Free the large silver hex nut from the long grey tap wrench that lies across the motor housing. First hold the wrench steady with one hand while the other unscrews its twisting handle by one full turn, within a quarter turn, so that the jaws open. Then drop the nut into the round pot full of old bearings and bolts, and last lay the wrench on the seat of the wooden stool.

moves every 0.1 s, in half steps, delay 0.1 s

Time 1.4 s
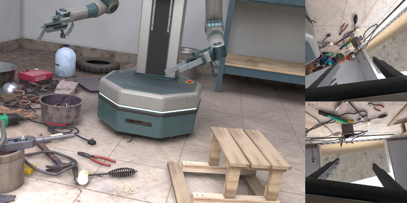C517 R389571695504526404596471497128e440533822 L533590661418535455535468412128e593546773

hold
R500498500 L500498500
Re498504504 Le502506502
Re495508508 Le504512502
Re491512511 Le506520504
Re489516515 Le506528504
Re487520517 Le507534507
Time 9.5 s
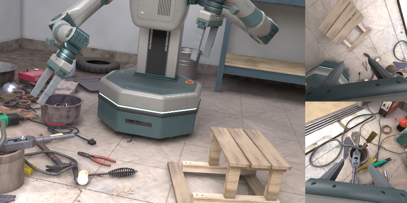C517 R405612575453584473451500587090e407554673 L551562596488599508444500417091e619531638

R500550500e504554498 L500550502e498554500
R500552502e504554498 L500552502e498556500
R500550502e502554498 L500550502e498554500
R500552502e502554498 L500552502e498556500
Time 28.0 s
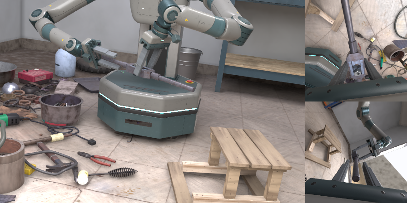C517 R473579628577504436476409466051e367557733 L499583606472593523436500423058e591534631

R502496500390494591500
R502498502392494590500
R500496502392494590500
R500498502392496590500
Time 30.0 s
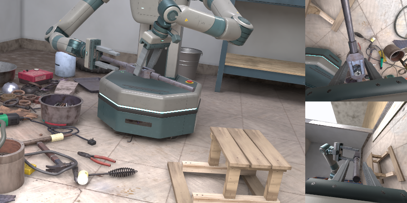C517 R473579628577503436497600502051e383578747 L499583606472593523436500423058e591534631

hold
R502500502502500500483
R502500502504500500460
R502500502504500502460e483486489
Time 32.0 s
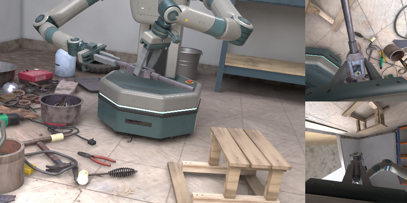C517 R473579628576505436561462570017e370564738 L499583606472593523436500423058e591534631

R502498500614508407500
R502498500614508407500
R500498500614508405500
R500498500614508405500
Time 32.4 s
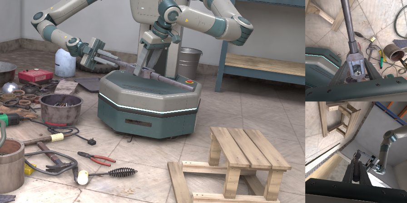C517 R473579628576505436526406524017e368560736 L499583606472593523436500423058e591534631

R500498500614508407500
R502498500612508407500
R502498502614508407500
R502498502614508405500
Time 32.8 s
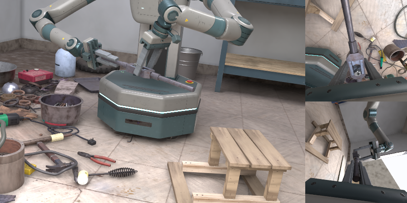C517 R473579628576505436474411463017e367558734 L499583606472593523436500423058e591534631

R502498500614508405500
R502498500614508405500
R500498500614506407500e486466469
R500498500614506407500e485460467
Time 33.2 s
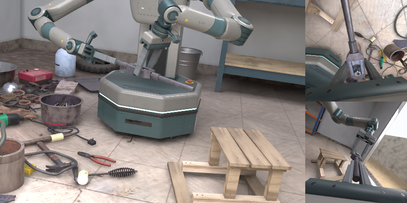C517 R473579628576505435439473426017e366555732 L499583606472593523435500424058e591534631

R500498500614506407500
R502498500614508407500e487458463
R502498502614508407500
R502498502614508407500
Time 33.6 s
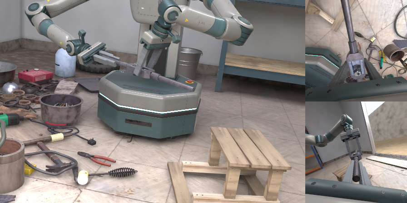C517 R473580628576505436443552436017e363549727 L499583606472593523436500423058e591534631

R500498500612508407500
R500498500601506416500
R500498500586506429500
R500498500558504453500
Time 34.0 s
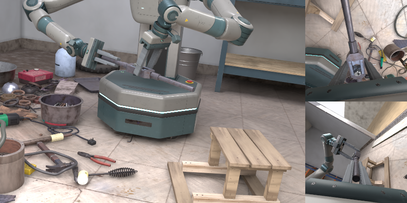C517 R473580628576505436481597484017e362543722 L499583606472593523436500424058e591534631

R502498500
hold
hold
hold
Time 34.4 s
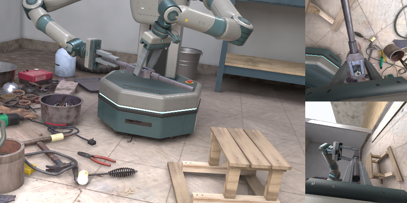C517 R473579628576505436497600503017e361541720 L499583606472593523436500424058e591534631

hold
hold
R500498500500500502529
hold
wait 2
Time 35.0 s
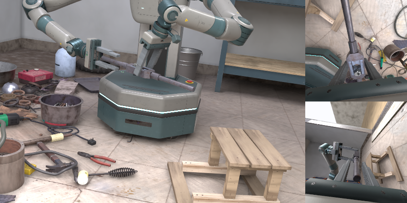C517 R473580628576505436496600503046e361541720 L499583606472593523436500423058e591534631

R502498502496500506500
R502498502468498527500
R502498502435496555500e503516510
R502496502408494577500
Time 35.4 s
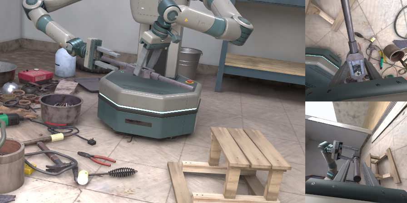C517 R473580628576505436489599495046e361542721 L499583606472593523436500423058e591534631

R500496500397492588500
R500498502392492590500
R500498502392492592500
R502498502392494592500
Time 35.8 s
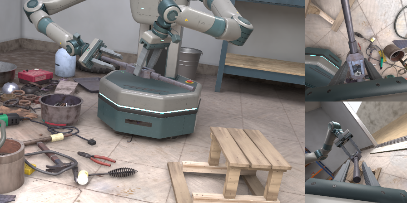C517 R473579628577505436450567445046e362545724 L499583606472593523436500423058e591534631

R502496500397494588500
R502494498428494568500
R504488496466496547500
R508482495501498534500
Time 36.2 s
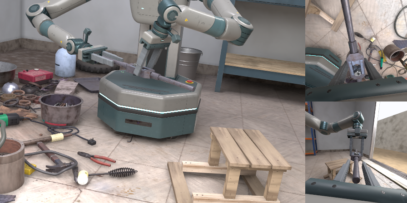C517 R473579628576507436436505424046e364551729 L499583606472593523436500423058e591534631

R510478495520500532500
R512474495527500532500
R512472495531500535500
R510470495531500537500
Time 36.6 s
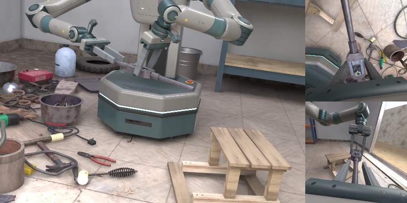C517 R475576626574526438435500424046e364551728 L499583606472593523436500423058e591534631

R510470495533500539500
R513474493533500539500
R517476489533500539497
R524482482533500541500
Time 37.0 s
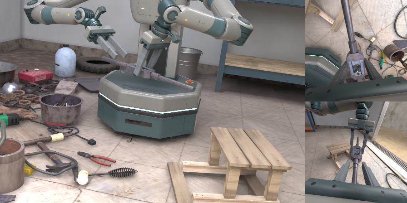C517 R477572625566551445435501424046e365545716 L499583606472593523436500423058e591534631

R530486476533500541500
R539492469533498541500
R543496465533500539500
R547496462533500539500
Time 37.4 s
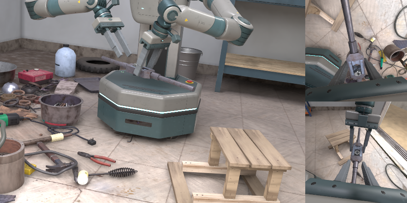C517 R481571621553573456436500424043e373538696 L499583606472593523436500423058e591534631

R547496462531500539497
R545494466529500538500
R541494467527500534500
R534494475522500528500
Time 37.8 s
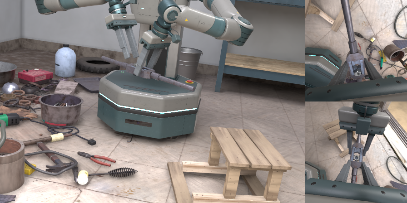C517 R489571615536588470436500423040e388528675 L499583606472593523436500423058e591534631

R526494482516500521500
R515496491
hold
hold
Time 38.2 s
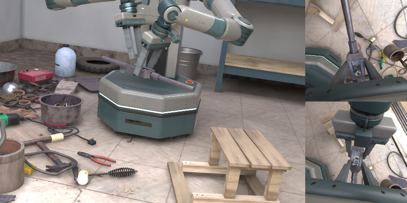C517 R493570611526594479436500423040e401522664 L499583606472593523436500423058e591534631

hold
R500498500500500500500
hold
R502504500
R504514498496500498500
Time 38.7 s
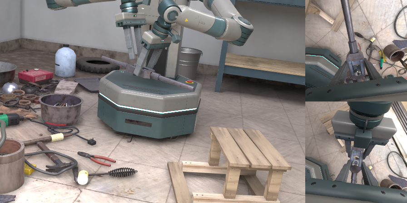C517 R493570611525594479436500423040e402522663 L499583606472593523436500423058e591534631

R506524498494500496497
R508530497494500496500
R506526498494500496500
hold
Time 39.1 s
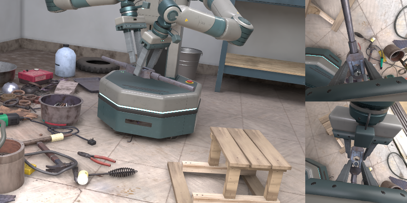C517 R494574611527594477436500423037e401524664 L499583606472593523436500423058e591534631

R502506500
hold
R500498502500500500463
hold
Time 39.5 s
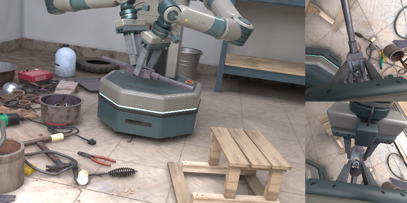C517 R494576610528593476436499423036e401526665 L499583606472593523436500423058e591534631

hold
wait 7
R498478506
R491460509
R470444520
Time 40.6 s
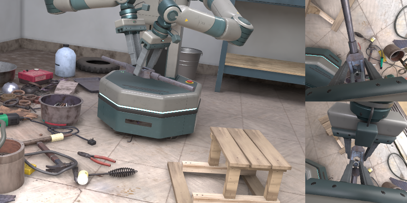C517 R494575611528593476436499423023e401526665 L499583606472593523436500423058e591534631

R445444532 L504492498
R416458547 L516496497500496500500
R395474560 L537502495500492500500
R386494571502502500500 L563512491500488500500e559504517
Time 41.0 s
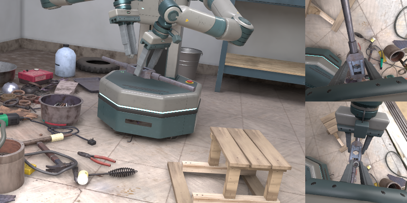C517 R485567616528593476436499424023e394522668 L500583606472593523436500423058e592534631

R387512579502504500500 L585520487502484502500e578506524
R398532590502510500500 L606528482502480500500
R410550597502512500500 L620534482502476500500
R420564600502516500500 L628534480500474500500
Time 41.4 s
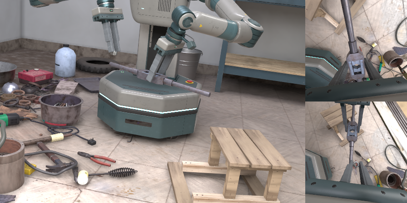C517 R468569628527593475433499426023e378523682 L513588603470593520444500417058e603535634

R428572603502518500500 L632536479500474500500
R432576603502520500500 L632536479500474500500
R434576603502520502500 L634538477500474500500
R434576603502518502500 L634538479500474500500
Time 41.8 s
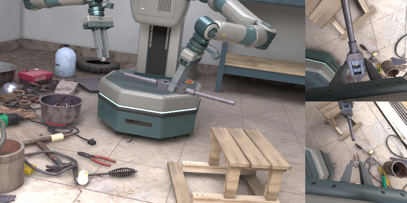C517 R456581644524593473426500433023e366528700 L534595600468593515456500410058e619537642

R435576603500518500500e452514619 L634536477500474500500
R434576603502518500500 L632536479502474498500
R435576603500520500500 L632536479500474498500
R434576603502520500500 L632536479500474498500e562486547
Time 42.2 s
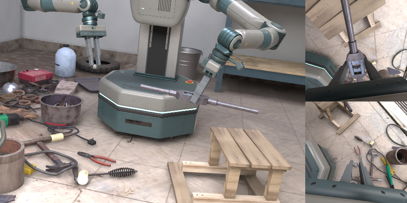C517 R445594660521593471419500441023e358531719 L555603596466594511470500405058e633538652

R434578603500520500500 L634538479500474500500
R434576603502518500500 L634538479500474500500
R433576605502518500500 L634538477500474500500
R433576605500520500500 L632538477500474498500
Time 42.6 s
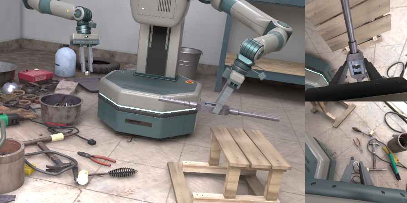C517 R435606676518594470413500450023e352530739 L576610592466594506484501401058e642536659

R433578605500520500500 L630542478500474498500
R434578603500520500500 L618552481500476498500
R434576603502518500500 L604560484498480500500
R434576603502518502500 L583566489500486500500
